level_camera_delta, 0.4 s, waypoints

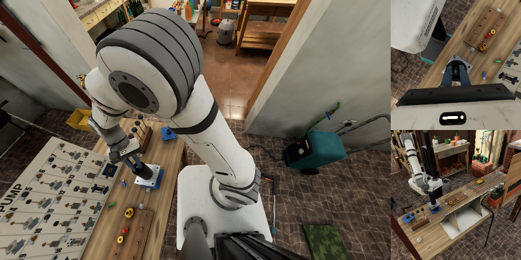R -249 554 155, 22 89 -40, -87 0 -49, 17. Base. Camera 788, 0 85 52, 100 0 0

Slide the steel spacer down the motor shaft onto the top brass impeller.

R500500500500499500515 B500500501
